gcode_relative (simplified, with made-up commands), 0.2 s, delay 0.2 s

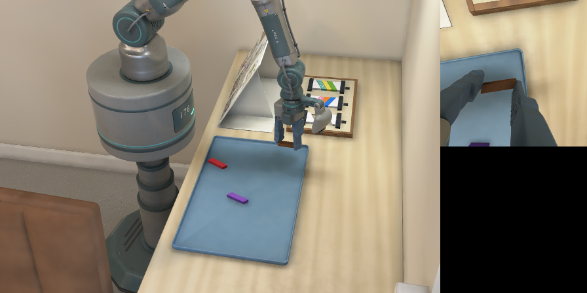R 547 2 846, 10 -4 -99, 96 -26 11, 54. Base. Camera 958 -1368 1992, -35 70 -63, 91 41 -5

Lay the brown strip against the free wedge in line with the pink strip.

G91 G1 X-0.2 Y34.6 Z0.4 A-0.6 B0.3 C16.4 S52.7
